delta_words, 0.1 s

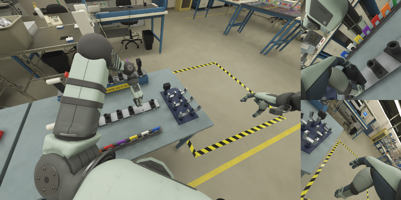R 470 406 254, 0 100 -1, -2 1 100, 73, tips 12 -3 104, 20 82 105, 5 82 105, -9 34 56. L -82 507 362, 0 100 1, -50 -1 87, 54, tips 13 -6 105, 20 -72 106, 6 -72 105, -8 -36 46. Base. Head 20 54. Camera 597, 0 81 59, 100 0 0

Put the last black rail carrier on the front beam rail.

R right 1 open 1t501500500i500500500m500501500r500500500 L right 23 down 19 near 1 cw 7 close 15t500489499i500503500m500507499r500500500 B500500500
